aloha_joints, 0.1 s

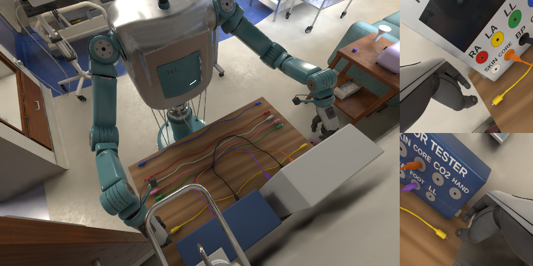R joints 49 31 -13 78 39 -74 4, 639 -339 906, 4 11 -99, 100 5 4, 10, tips 15 29 125, 15 65 126, 6 43 74. L joints 53 36 -25 82 33 -75 10, 640 348 922, 5 11 -99, -100 7 -4, 10, tips 15 -29 124, 15 -65 126, 6 -43 74. Torso joints 287. Base. Camera 728 -239 1582, -45 24 -86, 51 86 -3
[0.927, 0.622, -0.443, 1.437, 0.581, -1.305, 0.176, 0.11, 0.015, -0.029, 0.124, 0.015, -0.065, 0.126, 0.006, -0.043, 0.074, 0.852, 0.533, -0.224, 1.358, 0.674, -1.290, 0.074, 0.10, 0.015, 0.029, 0.125, 0.015, 0.065, 0.126, 0.006, 0.043, 0.074, 0.287, 0.000, 0.000, 0.000]

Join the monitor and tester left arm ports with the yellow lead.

[0.882, 0.598, -0.398, 1.336, 0.642, -1.226, 0.177, 0.11, 0.015, -0.029, 0.124, 0.015, -0.064, 0.126, 0.006, -0.043, 0.074, 0.829, 0.512, -0.164, 1.247, 0.772, -1.230, 0.037, 0.10, 0.015, 0.029, 0.125, 0.015, 0.065, 0.126, 0.006, 0.043, 0.075, 0.287, 0.000, 0.000, 0.000]
